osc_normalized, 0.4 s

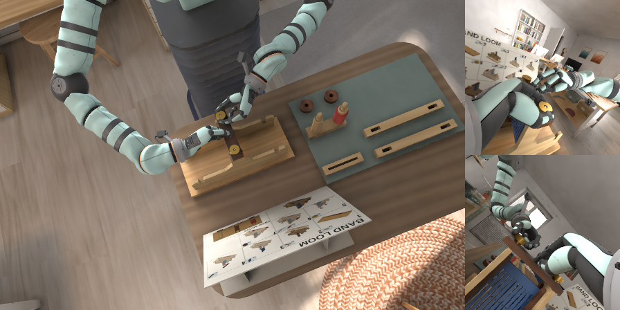R 460 -103 227, 0 72 -69, -1 69 72, 0, tips 10 44 101, 18 43 106, 4 49 109. L 405 -90 234, -12 -93 -34, -99 13 0, 9, tips 14 -25 104, 13 -56 104, 5 -37 54. Base. Camera 822 -116 1117, -32 2 -95, 36 93 -10

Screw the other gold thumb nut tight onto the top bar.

[0.003, 0.000, -0.001, 0.000, 0.000, 0.000, 1.00, 0.000, 0.000, 0.000, 0.000, 0.000, 0.000, 0.000, 0.000, 0.000, 0.009, 0.003, -0.004, -0.002, 0.007, -0.113, 1.00, 0.000, 0.000, 0.000, 0.000, 0.000, 0.000, 0.000, 0.000, 0.000, 0.000, 0.000, 0.000]
